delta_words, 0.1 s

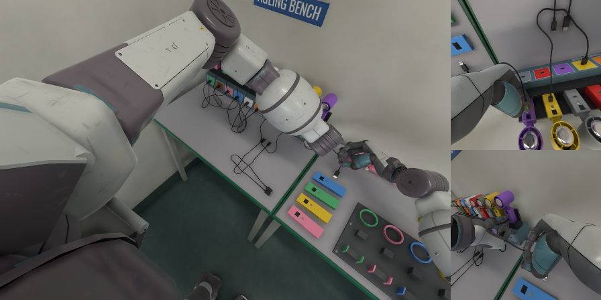R 438 634 408, -63 71 32, 45 0 89, 0, tips 23 46 133, 28 62 135, 9 56 79. L 383 612 564, 39 8 92, -11 -98 13, 0, tips 22 -47 153, 25 -67 155, 9 -56 78. Base. Camera 743, 0 82 57, 100 0 0

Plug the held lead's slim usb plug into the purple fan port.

R right 2 down 1 tipaway 0t502510495i502491494m500499501 L right 4 up 1 away 4 tipnear 2 tipright 2t506468486i507533483m500500500 B500500500
